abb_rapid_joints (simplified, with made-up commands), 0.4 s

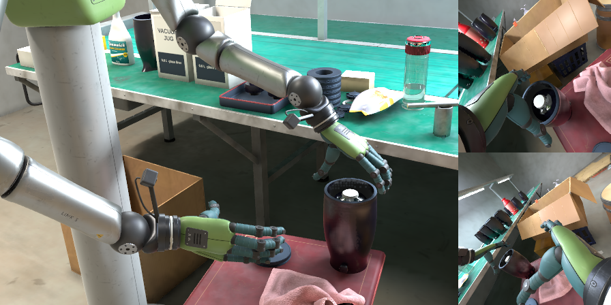R joints -6 43 -51 79 60 39 62, 410 -223 702, 54 82 -20, 84 -55 0, 96, tips 15 -36 106, 21 130 107, 4 130 108, -13 131 104, -30 123 86. L joints 27 1 -40 56 9 -40 15, 591 -4 653, 2 -1 -100, -92 39 -3, 96, tips 15 28 114, 21 -122 113, 4 -124 114, -13 -123 111, -29 -119 90. Camera 567 -1081 1244, -19 89 -42, 98 18 -7
T_ROB_R: MoveAbsJ [-5.6,43.2,-50.8,79.4,60.2,39.5,62.2], v10, fine, tool0;
T_ROB_R: g_MoveTo 96.0;
T_ROB_R: Set_thumb [15.2,-36.3,106.2];
T_ROB_R: Set_index [21.1,129.6,107.1];
T_ROB_R: Set_middle [3.8,130.3,107.9];
T_ROB_R: Set_ring [-12.7,131.1,104.2];
T_ROB_R: Set_little [-30.3,123.3,85.5];
T_ROB_L: MoveAbsJ [27.4,1.0,-40.3,55.6,9.3,-39.6,14.7], v10, fine, tool0;
T_ROB_L: g_MoveTo 96.0;
T_ROB_L: Set_thumb [14.7,28.4,113.7];
T_ROB_L: Set_index [21.0,-122.2,113.0];
T_ROB_L: Set_middle [3.9,-123.9,113.8];
T_ROB_L: Set_ring [-12.6,-123.5,110.8];
T_ROB_L: Set_little [-28.9,-119.1,90.4];

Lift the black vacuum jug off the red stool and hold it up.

T_ROB_R: Set_thumb [15.3,-35.8,107.0];
T_ROB_R: Set_index [21.0,129.3,107.9];
T_ROB_R: Set_middle [3.8,130.7,108.7];
T_ROB_R: Set_ring [-12.6,131.1,104.8];
T_ROB_R: Set_little [-30.9,124.5,83.8];
T_ROB_L: MoveAbsJ [28.1,-0.5,-40.3,49.5,9.0,-34.8,14.3], v80, fine, tool0;
T_ROB_L: Set_thumb [14.8,27.8,113.4];
T_ROB_L: Set_index [21.0,-118.5,116.4];
T_ROB_L: Set_middle [3.9,-119.2,117.3];
T_ROB_L: Set_ring [-12.6,-118.6,114.1];
T_ROB_L: Set_little [-27.9,-115.9,93.5];
